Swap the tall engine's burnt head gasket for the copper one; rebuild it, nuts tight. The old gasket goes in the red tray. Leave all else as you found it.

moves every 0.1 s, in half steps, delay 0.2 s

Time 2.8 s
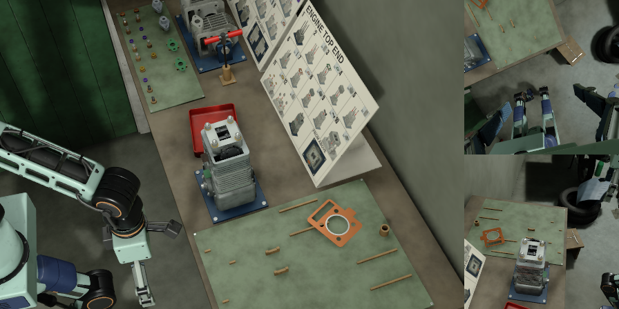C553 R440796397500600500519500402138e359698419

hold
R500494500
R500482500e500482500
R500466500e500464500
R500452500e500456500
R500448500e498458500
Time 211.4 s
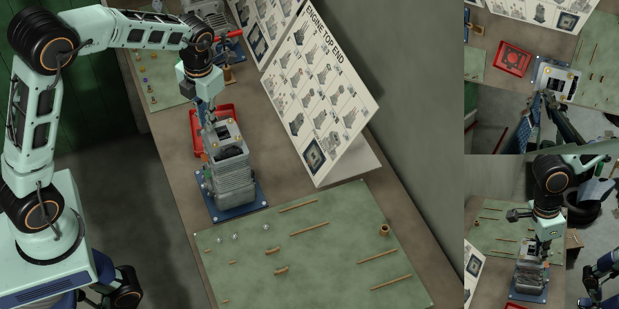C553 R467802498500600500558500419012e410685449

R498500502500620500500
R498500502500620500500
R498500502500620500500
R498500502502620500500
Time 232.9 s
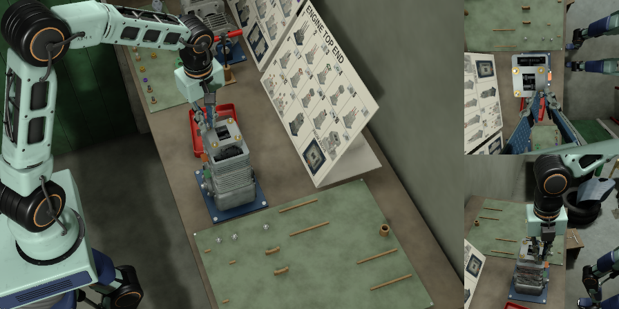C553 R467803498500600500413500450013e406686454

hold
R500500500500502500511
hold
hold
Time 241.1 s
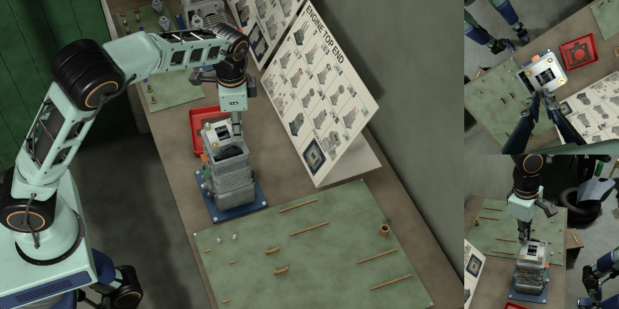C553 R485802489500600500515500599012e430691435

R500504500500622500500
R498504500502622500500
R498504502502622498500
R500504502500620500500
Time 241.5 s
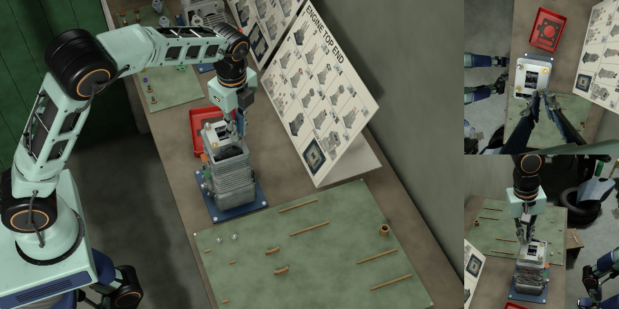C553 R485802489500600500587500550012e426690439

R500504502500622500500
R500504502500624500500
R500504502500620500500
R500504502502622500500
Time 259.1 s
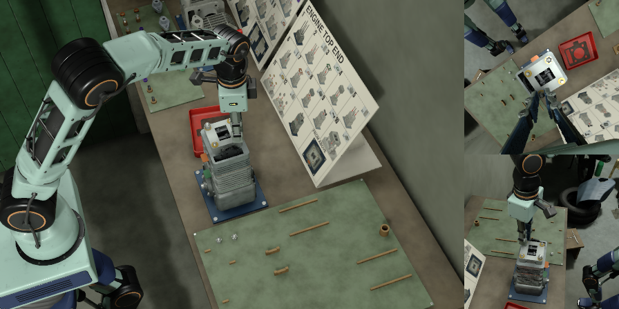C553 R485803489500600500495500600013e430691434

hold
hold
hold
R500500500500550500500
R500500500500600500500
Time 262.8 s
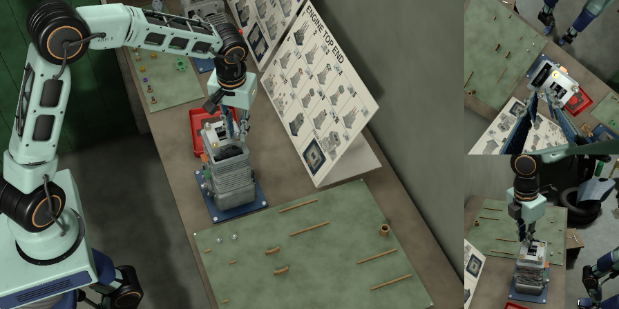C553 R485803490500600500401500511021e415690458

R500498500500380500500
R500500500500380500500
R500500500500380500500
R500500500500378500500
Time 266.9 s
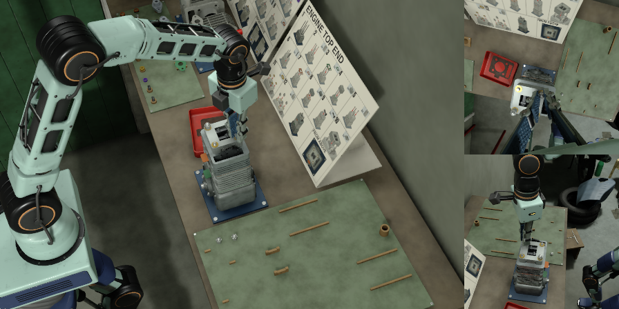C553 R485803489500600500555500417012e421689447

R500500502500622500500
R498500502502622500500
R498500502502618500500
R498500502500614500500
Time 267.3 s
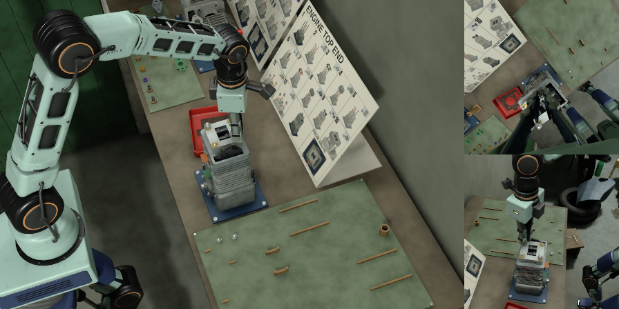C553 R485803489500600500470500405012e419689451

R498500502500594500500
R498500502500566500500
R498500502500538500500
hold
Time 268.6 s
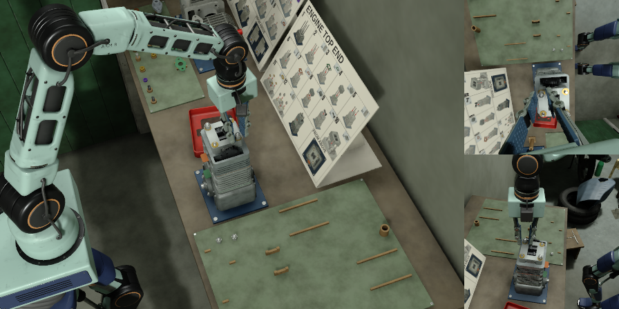C553 R485803490500600500413500450024e416689454

R499460496500494500506
R496456481500474500500
R495466458500454500500
R491482427500434502500
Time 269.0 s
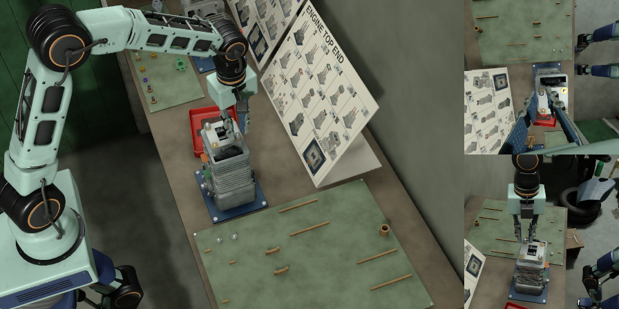C553 R485798489500600500415501447026e414687451

R486496403500424502500
R484502392498420500500
R484508394498418500500
R488524412500420500500
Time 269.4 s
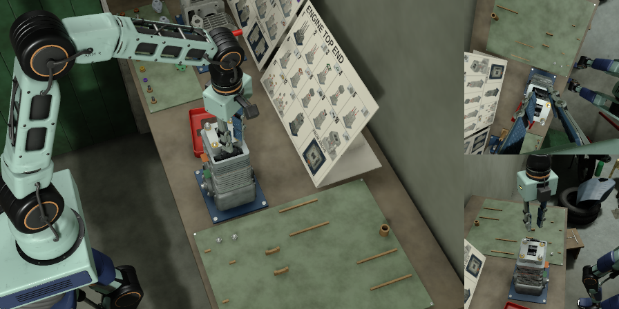C553 R482795472500600500452500413030e409683440

R492544431498424502500
R495570458498428502500
R496592479498432500500
R500604492498436500500
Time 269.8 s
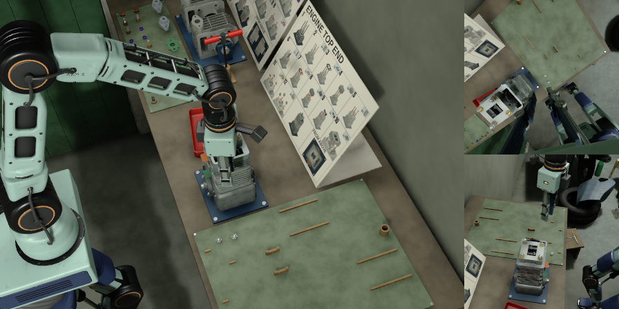C553 R480801454500600500508500400030e410682435

R500608498500438500500
R502610500500440500500
R500612500500440498500
R500610502500438498500
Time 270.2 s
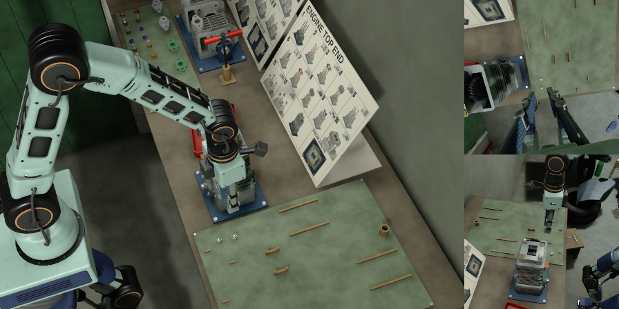C553 R479825452499600500553500415030e426689439

R500604500500440498500
R502584500500454498500
R500558500500468500500
R500528502500484500500
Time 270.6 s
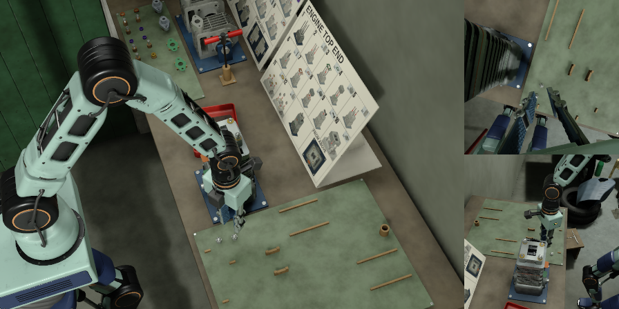C553 R479848452500600500585500447030e442701440

R502508500500496498500
hold
R500500500500500500500
R500500500500500500494
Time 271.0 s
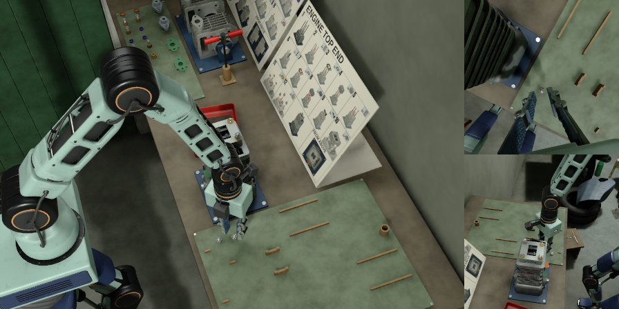C553 R479854453500600500590500456030e444703440

R500510500
R500522500
R502528502
R502526502
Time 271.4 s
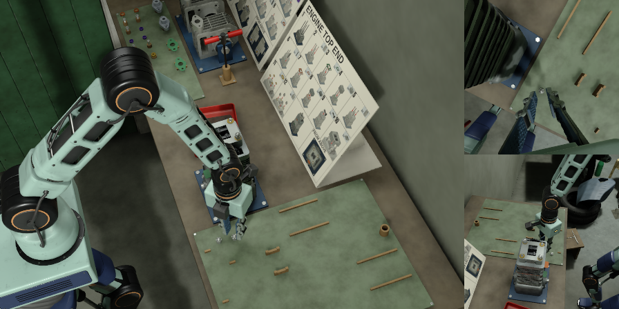C553 R479855452500600500590500456024e446705441

R500518500
R500512500
R500508500
hold
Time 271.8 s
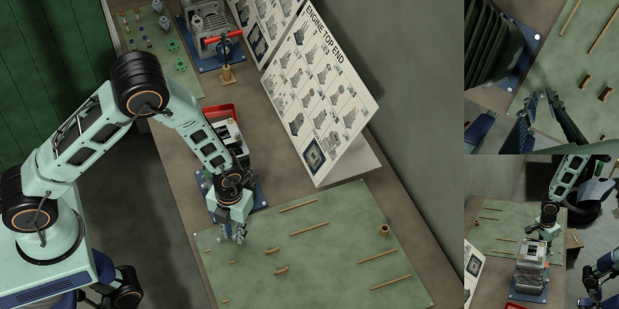C553 R479860453500600500590500456024e449708442

R500502500500498500490
R500502500500498500476
hold
hold
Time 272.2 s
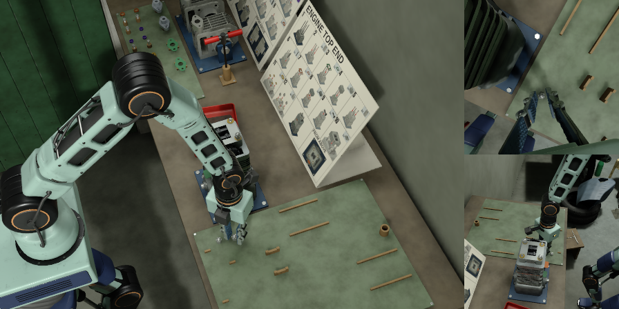C553 R479861453500600500590500457019e449708442

R500500500
hold
hold
hold
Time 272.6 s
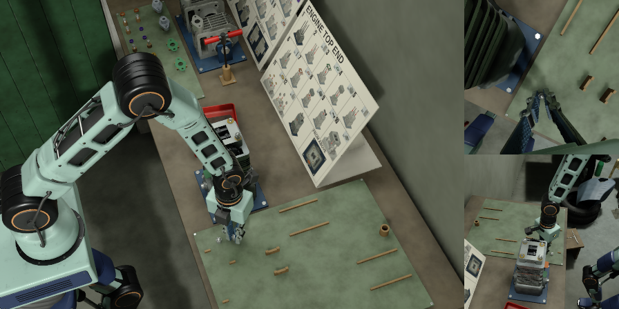C553 R479861453500600500590500457012e449708442

R500480500500494500500
R500456500500484500500
R500426500500460500500
R500406498500438500500
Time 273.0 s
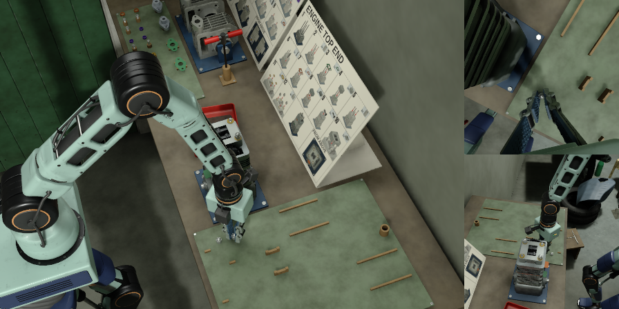C553 R479856453500600500593500462012e446705440

R500394498500426502500
R498394498498424502500
R500394500498424502500
R500390500500420502500
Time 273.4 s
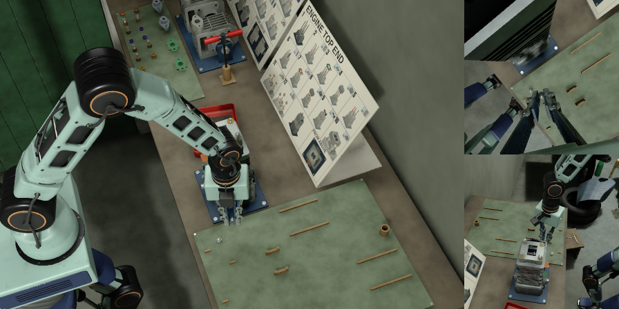C553 R479835453500600500599500512012e433693430

R500390498500420502500
R500392500500422502500
R496402511500422502500
R493414525500422502500
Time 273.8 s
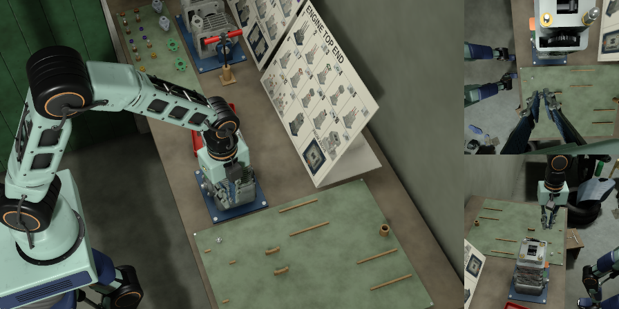C553 R479811453500600500576500565012e418684424

R488436547500424502500
R483458568500428502500
R480482586502430502500
R475496597502434500500
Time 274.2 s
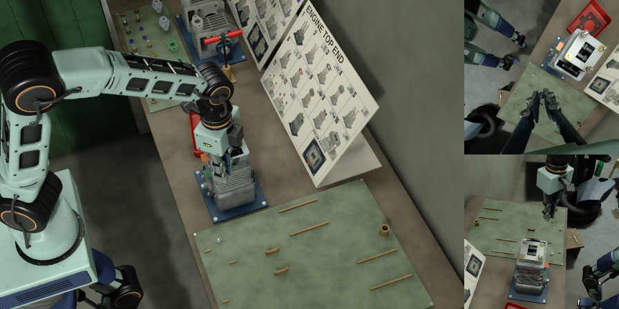C553 R477796462500600499529501596012e411682425

R476502595502438500500
R479506579500450500500
R487516552502468500500
R495524523502486500500
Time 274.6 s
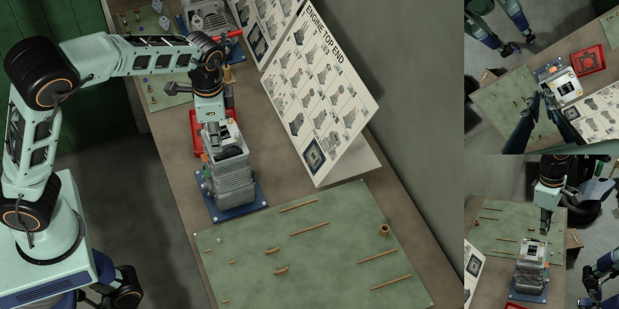C553 R472796481500600499483501599012e417684428

R498516508
hold
R500500498500500500500
R500500498
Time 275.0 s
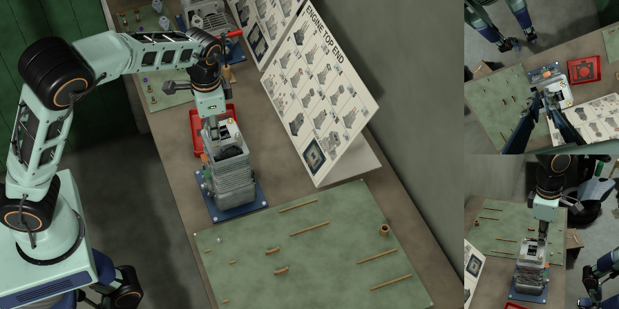C553 R471799485500600500477500597012e419685429

R500502500
R498506502
R498510502
R500510500
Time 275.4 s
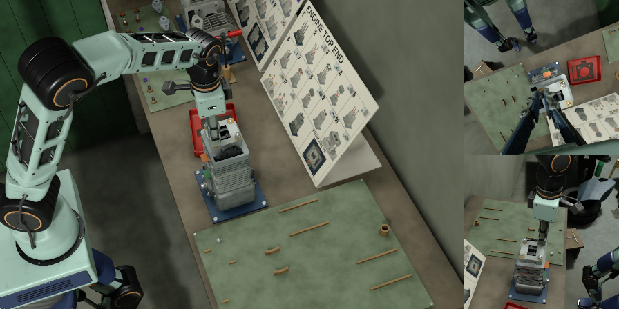C553 R471800485500600500477500597012e420685429

R500508500
R500508500
R500508500500508500500
R500504500500550500500
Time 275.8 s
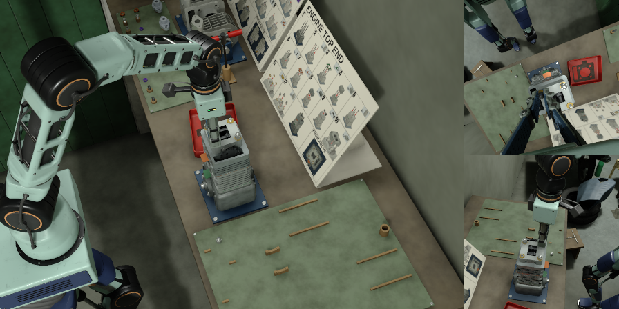C553 R471802485500600500477500597012e421686429

R500504500500594500500
R500504500500614498500
R500504500500620498500
R500504500500624500500
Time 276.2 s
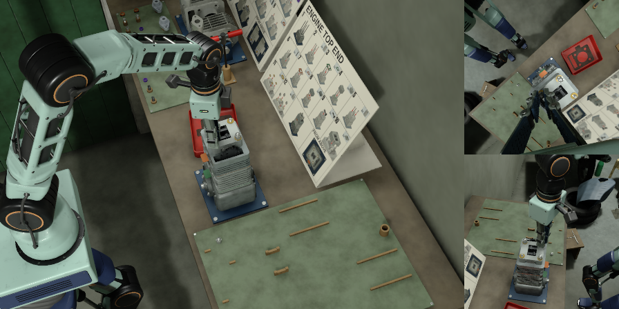C553 R471802485500600500533500594012e419685432

R500504500500622500500
R500504500500622500500
R500504500502622500500
R498504500502620498500
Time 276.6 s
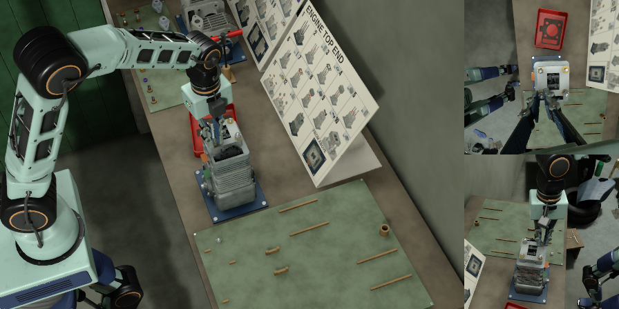C553 R471802485500600500595500532012e416684435

R498504500500622500500
R498504500500620500500
R498504500500622500500
R498504500500622500500
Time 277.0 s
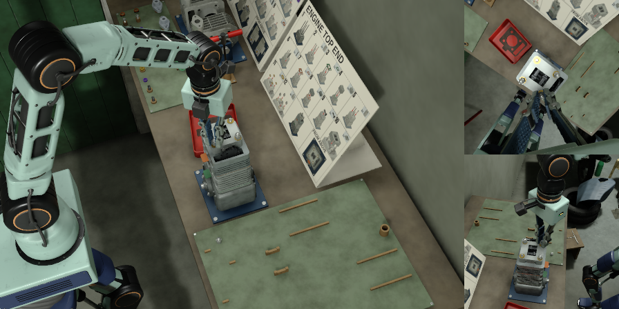C553 R471802485500600500584500446012e414684438

R498504502502624500500
R498504502502622500500
R498502502502620500500
R498502502500620500500
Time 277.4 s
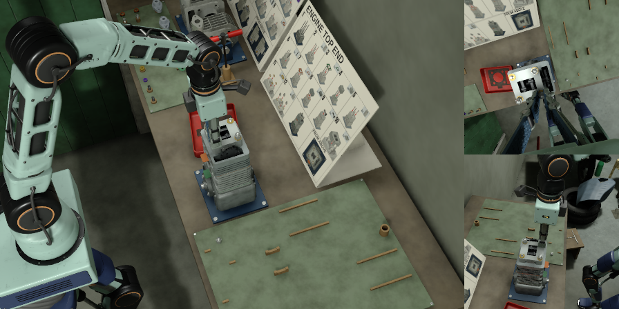C553 R471802485500600500509500400012e412684441

R498502502502622500500
R498502502502620500500
R498502502502622500500
R498500502500622500500
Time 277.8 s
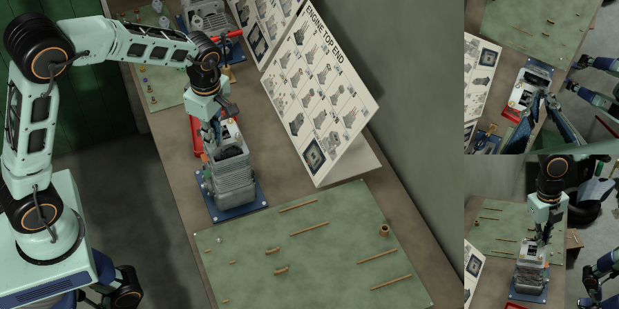C553 R471802484500600500429500430012e410684443

R498496502500622500500
R498494502502622500500
R498492502502610500500
R498490502500570500500
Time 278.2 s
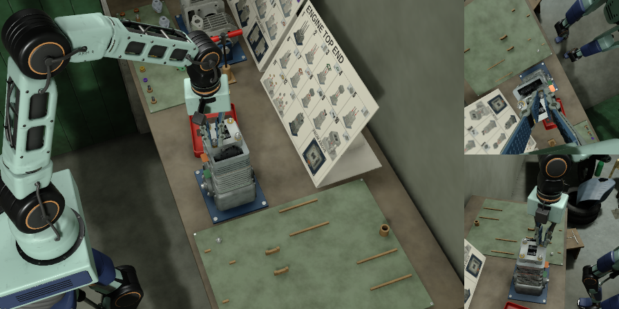C553 R471802484500600500401500513012e409684445

R498490502500528500500
hold
hold
R498490502502498500510
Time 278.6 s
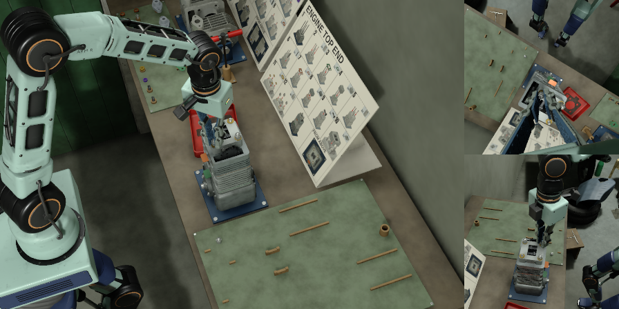C553 R471802484500600500410500544012e408684446

R498490502502498500509
R498490502500500500500
hold
R502502500500492500500
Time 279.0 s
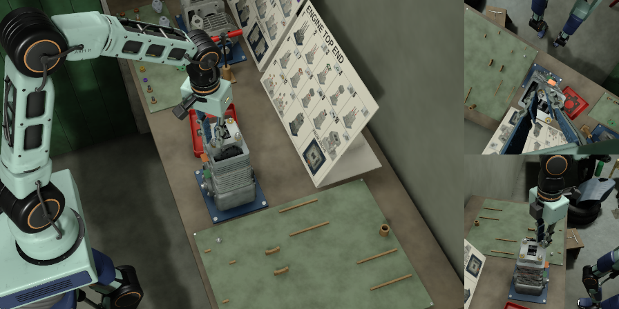C553 R471801485500600500410500543021e407683446

R500502500500450500500
R500502500500404500500
R500500500500384500500
R500500498500382500500
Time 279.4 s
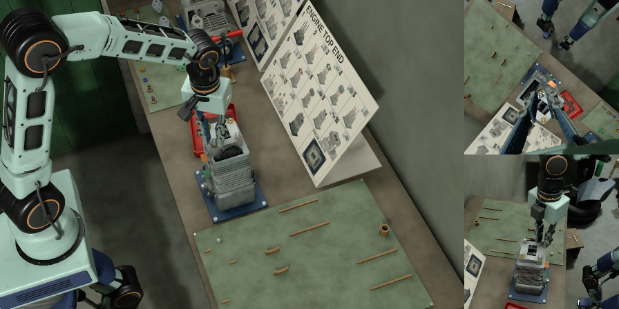C553 R471801485500600500400500508021e408684445

R500500500500382500500
R500502500500380500500
R500502500498378500500
R500500500498380500500
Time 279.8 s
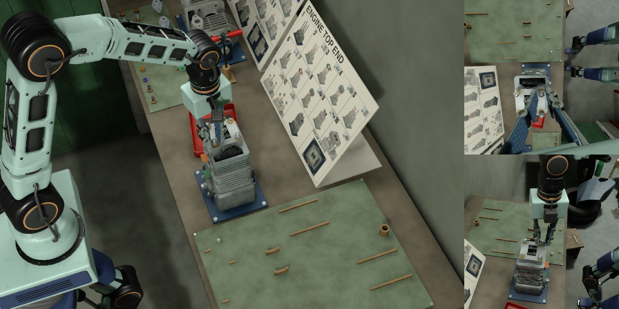C553 R471801485500600500431500427021e410683443

R500500500500380500500
R500500500500380502500
R500500500500380502500
R500502500500380500500
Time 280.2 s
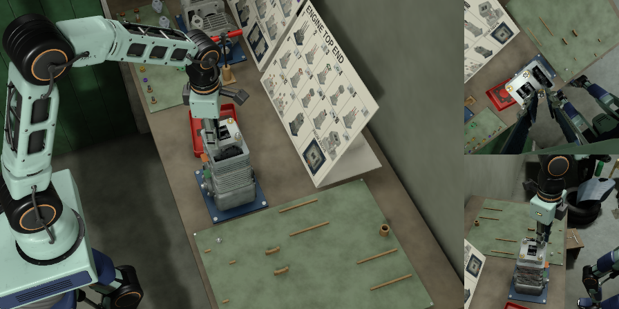C553 R471802485500600500514500401021e411684441

R500502500500380500500
R500500500500380500500
R502500500500380500500
R500500500498382500500
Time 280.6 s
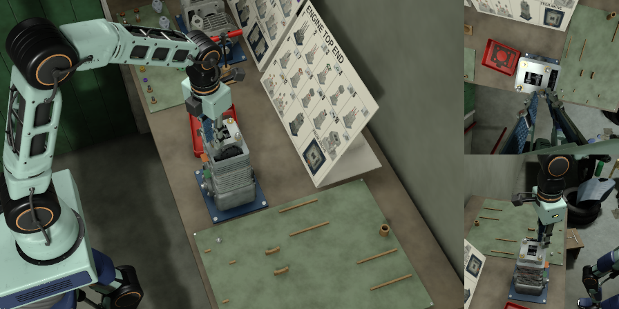C553 R471802485500600500587500450021e413684438

R500500500498380500500
R500502500500380500500
R500502498500380500500
R500500500500382500500
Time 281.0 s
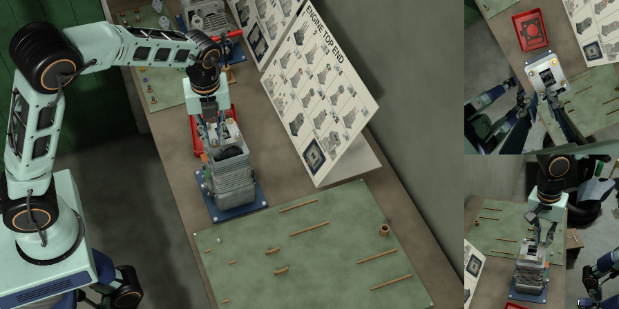C553 R471802485500600500593500537021e415684436

R500500500498380502500
R500502500498382502500
R500502500500398500500
R500500500500416500479
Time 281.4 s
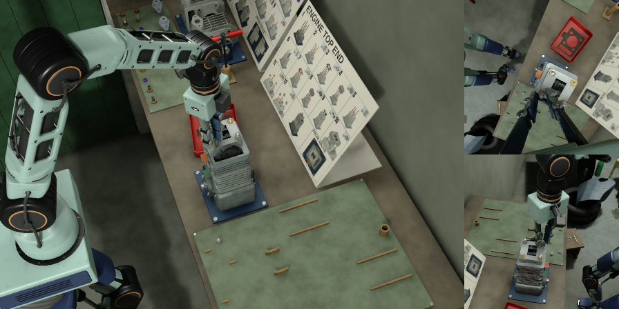C553 R471802485500600499531501595021e418685433

R500500500500452500500
hold
hold
hold
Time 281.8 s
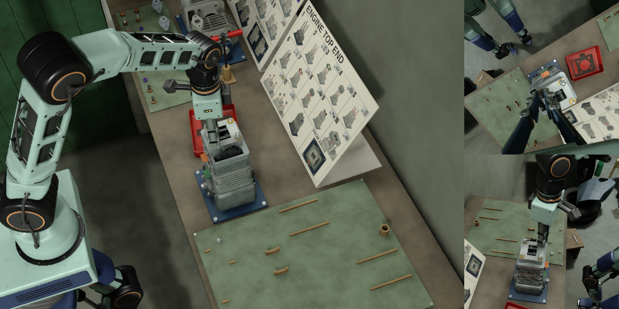C553 R471802485500600500492500600013e419685432

R500500500500500500500
hold
hold
R500500500500550500500
R500500500500600500500
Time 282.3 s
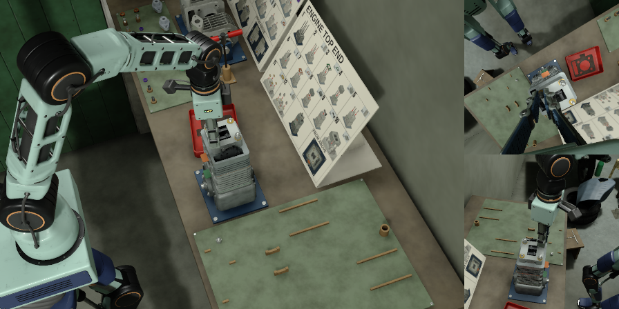C553 R471802485500600500492500600012e419685432

R500500500500618500500
R500500500502618498500
R500500500500618498500
R500500500500622500500
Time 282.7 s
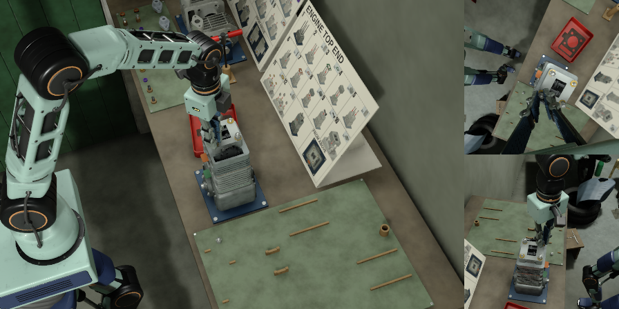C553 R471802485500600500567500575012e416684435

R500500500500620500500
R498500500500620500500
R498500500502618500500
R498500500502622500500
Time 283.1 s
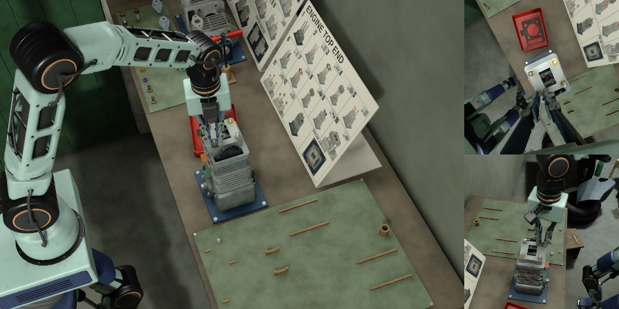C553 R471802485500600500600500495012e414684438

R498500500500620500500
R498500500500620500500
R498500502500622500500
R498500502500620500500
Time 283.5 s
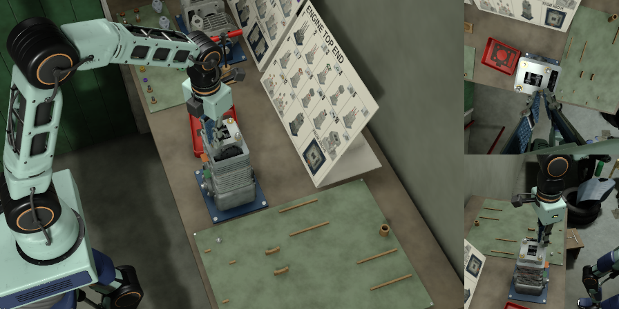C553 R471802485500600500558500418012e412684440

R498500502500618500500
R498500502500622500500
R498500502500620500500
R498500502502618500500
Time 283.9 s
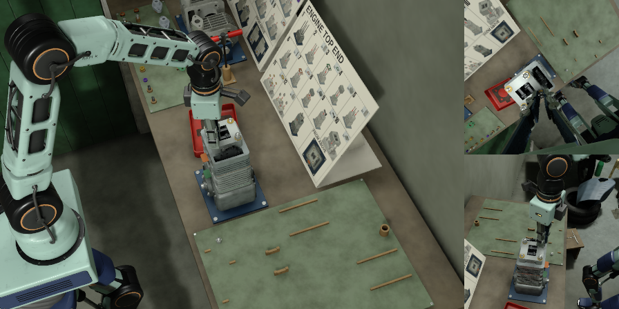C553 R471802485500600500471500404012e411684443

R498500502502620500500
R498500502500618500500
R498500502500618500500
R498500502500618500500
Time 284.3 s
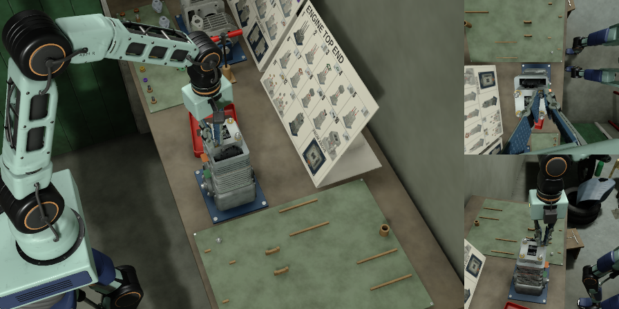C553 R471802484500600500407500462012e409684445

R498500502500604500500
R498500502500580500510
R498500502500546500509
hold
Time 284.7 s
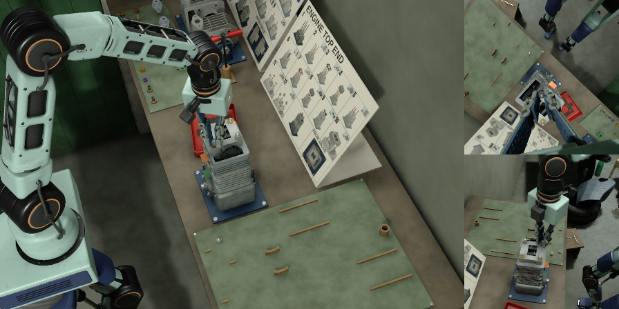C553 R471802484500600500407500536012e408684447

hold
hold
hold
R500500500500450500500
R500500500500400500500
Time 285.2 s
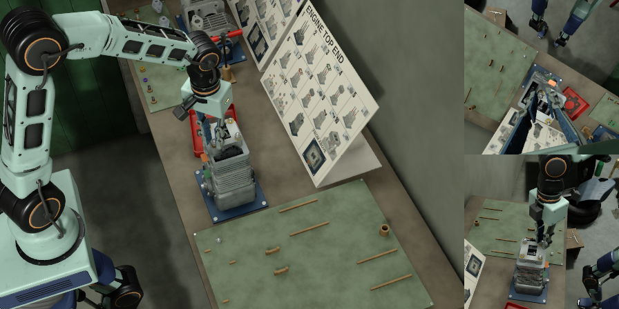C553 R471802485500600500410500543021e407684447

R502500500500380500500
R500500500500382500500
R500500500500378500500
R500500500500378500500
